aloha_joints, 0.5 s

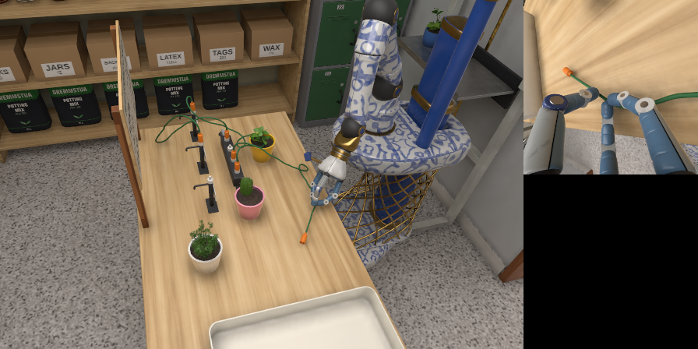R joints -23 24 22 139 21 -25 157, 407 313 21, 51 43 -75, -57 -49 -66, 12, tips 0 -28 147, 6 0 144, -7 -2 143. Torso joints 494. Base. Camera 826 1039 953, -21 -67 -71, -97 26 5
[-0.404, 0.414, 0.382, 2.422, 0.374, -0.429, 2.732, 0.08, 0.000, -0.028, 0.147, 0.006, 0.000, 0.144, -0.007, -0.002, 0.143, 0.494, 0.000, 0.000, 0.000]

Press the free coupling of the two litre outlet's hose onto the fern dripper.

[-0.141, 0.482, 0.619, 2.200, 0.208, -0.210, 2.588, 0.07, 0.000, -0.028, 0.146, -0.004, -0.001, 0.139, 0.005, -0.002, 0.137, 0.495, 0.000, 0.000, 0.000]
